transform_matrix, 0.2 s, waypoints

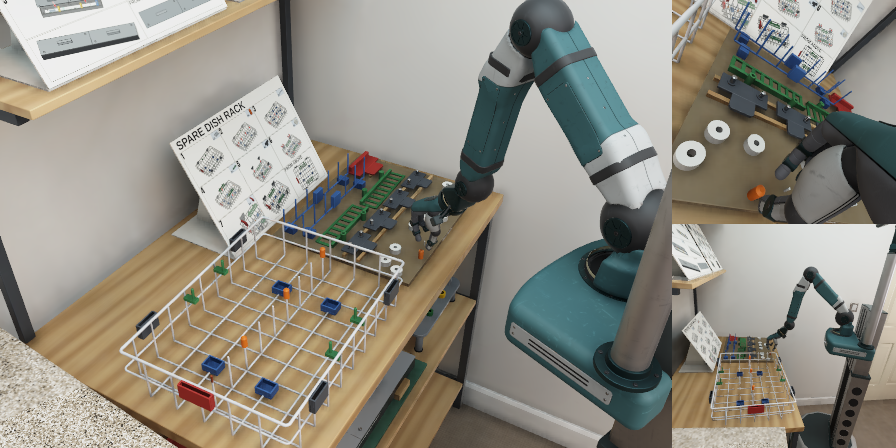R 522 -19 62, 0 0 -100, 100 -7 0, 11, tips 15 28 124, 15 65 125, 6 44 74. Base. Camera -331 896 998, 64 -50 -58, -61 -79 0
matrix: 0.074 0.997 0.000 0.522 0.997 -0.074 0.001 -0.019 0.001 0.000 -1.000 0.062; gripper: 0.011; thumb: 0.015 0.028 0.124; index: 0.015 0.065 0.125; middle: 0.006 0.044 0.074
base: 0.000 0.000 0.000

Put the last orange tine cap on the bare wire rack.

matrix: 0.074 0.997 0.002 0.522 0.997 -0.074 -0.002 -0.020 -0.002 0.002 -1.000 0.063
